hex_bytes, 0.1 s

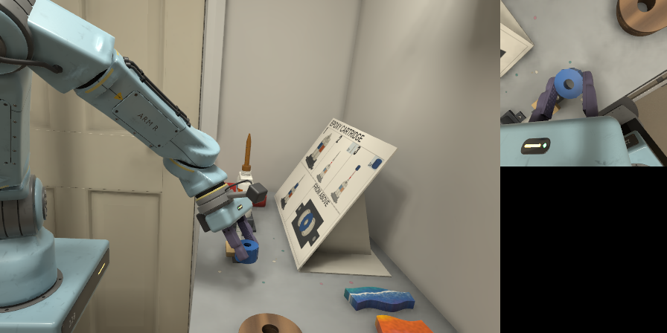R 14 303 547, 54 81 -23, -39 0 -92, 38. Camera 1222, 2 26 97, 100 -9 0

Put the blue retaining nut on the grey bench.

7AF818879800800800FFF
